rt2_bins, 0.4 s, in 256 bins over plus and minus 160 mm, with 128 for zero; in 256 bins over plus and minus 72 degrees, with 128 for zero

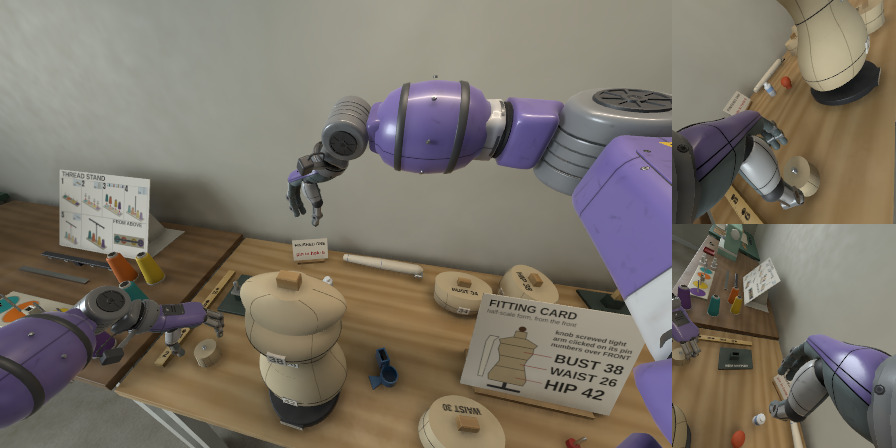R 573 -142 364, 0 0 -100, 94 34 0, 40, tips 15 20 124, 24 74 125, 6 75 125, -10 40 66. L 562 152 79, 0 -1 -100, -26 97 -1, 70, tips 15 -4 124, 24 -89 125, 7 -89 126, -10 -40 66. Base. Camera 143 -33 646, 76 -31 -57, -38 -93 0

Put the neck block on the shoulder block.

0 128 128 128 128 128 128 150 128 128 128 128 128 128 128 128 128 128 128 128 128 128 103 127 128 128 91 128 126 128 128 129 128 128 129 128 128 129 129 128 128 128
